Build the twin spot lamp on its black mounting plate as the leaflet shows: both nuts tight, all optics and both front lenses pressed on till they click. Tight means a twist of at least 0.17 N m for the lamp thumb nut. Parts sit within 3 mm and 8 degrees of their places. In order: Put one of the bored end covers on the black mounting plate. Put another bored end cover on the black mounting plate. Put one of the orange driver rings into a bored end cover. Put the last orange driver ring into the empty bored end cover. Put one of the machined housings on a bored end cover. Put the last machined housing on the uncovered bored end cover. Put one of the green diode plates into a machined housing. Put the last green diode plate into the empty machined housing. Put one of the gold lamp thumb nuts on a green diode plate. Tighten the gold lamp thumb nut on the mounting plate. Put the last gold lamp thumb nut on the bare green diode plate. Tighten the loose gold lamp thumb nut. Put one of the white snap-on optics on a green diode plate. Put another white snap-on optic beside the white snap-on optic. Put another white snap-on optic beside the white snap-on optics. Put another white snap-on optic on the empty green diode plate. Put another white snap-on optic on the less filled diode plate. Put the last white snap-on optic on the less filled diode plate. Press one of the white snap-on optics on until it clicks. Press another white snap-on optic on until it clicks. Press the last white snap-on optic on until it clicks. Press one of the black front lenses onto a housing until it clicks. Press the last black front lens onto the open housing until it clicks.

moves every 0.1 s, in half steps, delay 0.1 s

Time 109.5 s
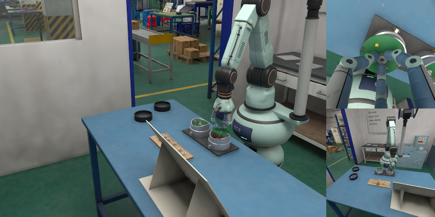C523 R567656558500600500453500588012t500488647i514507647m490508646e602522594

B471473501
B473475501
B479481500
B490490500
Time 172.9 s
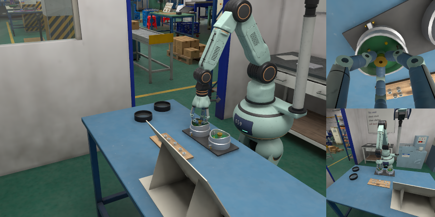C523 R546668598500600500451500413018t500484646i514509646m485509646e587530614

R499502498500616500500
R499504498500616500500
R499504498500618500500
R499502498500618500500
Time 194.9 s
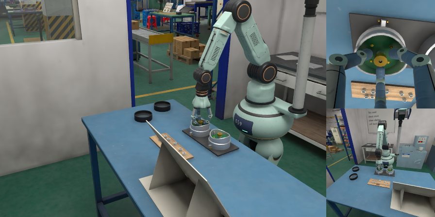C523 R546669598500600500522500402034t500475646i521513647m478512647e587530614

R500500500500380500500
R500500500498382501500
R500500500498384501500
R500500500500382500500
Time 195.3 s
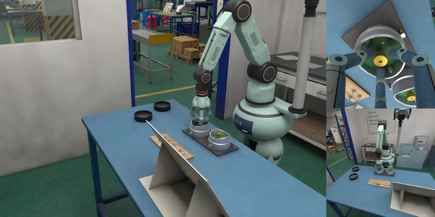C523 R546669598500600500589500455034t500475646i521513647m478512647e587530614

R500500500500388500500
R500500500500430500500
hold
hold
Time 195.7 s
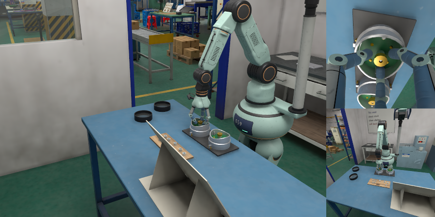C523 R546669598500600500598500518034t500475646i521513647m478512647e587530614

hold
R500500500500500500500t500504500i496497500m504498500
hold
Rt500504500m504498500
Rt500504500i496498500m505498500
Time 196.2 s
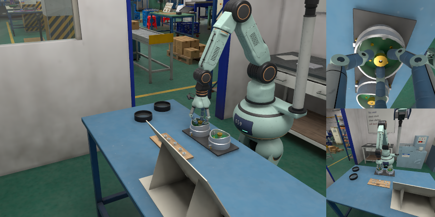C523 R546669598500600500598500518027t500478646i519510647m481511647e587530614

Rt500504500i496498500m504498500
Rt500504500i496498500m504498500
Rt500503499i495497498m505497498
Rt500509495i487492492m513492492
Rt500516491i479488486m521488486
Rt500517491i477487485m522487485
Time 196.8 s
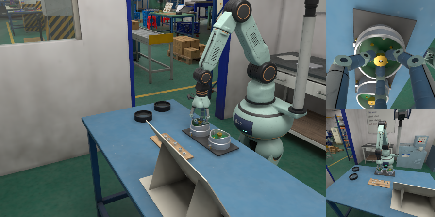C523 R546669598500600500598500518021t500481646i516509647m484509647e587530614

R500498500500514500500i478488486m521488486
R500498500500542500500m521488487
R500498500500572500500
R500498500500596500500
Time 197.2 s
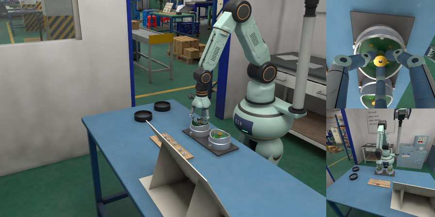C523 R546669598500600500600500504019t500482646i515508646m485508646e587531614

R500498500500612500500
R500498500500616500500
R500498500500616500500
R500498500502616499500
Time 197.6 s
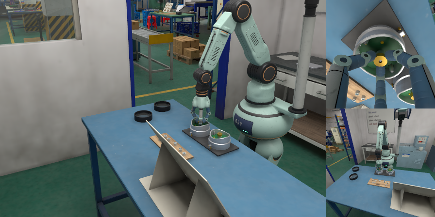C523 R546669598500600500573500432019t500482646i515508646m485508646e587530614

R500498500502614499500
R500498500500614500500
R500498500500616500500
R500498500500616500500
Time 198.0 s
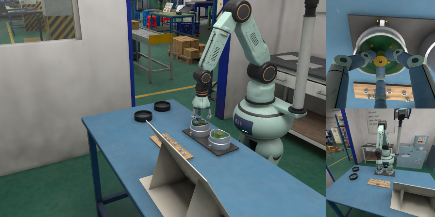C523 R546669598500600500496500400019t500482646i515508646m485508646e587531614

R500498500500614500500
R500498500500616500500
R500498500500616500500
R500498500500616500500
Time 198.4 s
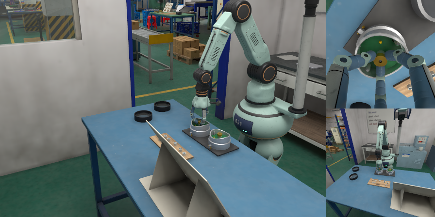C523 R546669598500600500421500439019t500482646i515508646m485508646e587531614

R500498500500616500500
R500498500500616500500
R502498499500616500500
R502498499500616500500
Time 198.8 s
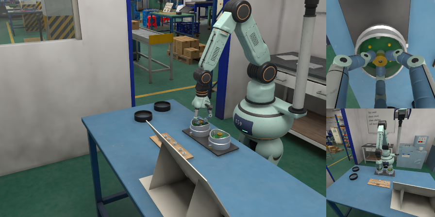C523 R546669598500600500402500521019t500482646i515508646m485508646e587531614

R500498500500616500500
R500498500500616500500
R500498500500616500500
R500498500500616500500
